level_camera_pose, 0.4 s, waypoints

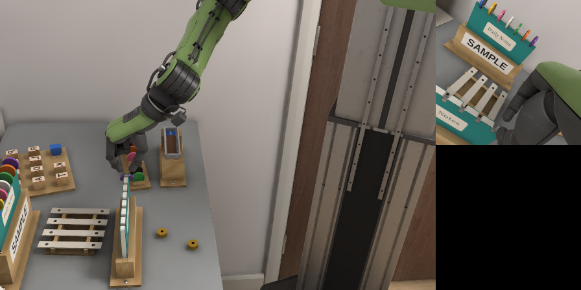R -166 638 888, -4 100 0, -99 -4 -12, 3, tips 15 33 122, 16 58 123, 6 45 63, -10 42 56. Base. Camera 787, 3 54 84, 100 -5 0
R458660472496600500401496488003t500500500i500500500m500500500r500500500 B500500500

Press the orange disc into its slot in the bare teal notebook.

R458661471496600500401496488000t500499502i500500502m500499512r500498510
